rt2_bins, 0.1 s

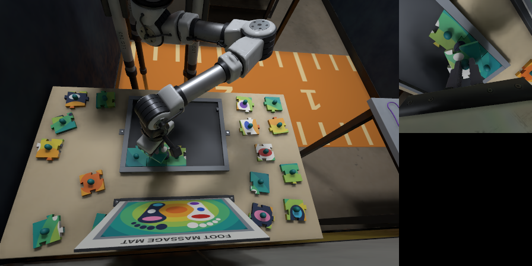R 636 18 86, 0 -1 -100, 81 -58 1, 16. Base. Camera 880 69 711, -43 13 -89, 5 99 12

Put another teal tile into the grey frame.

0 130 151 127 128 129 153 255 128 128 128
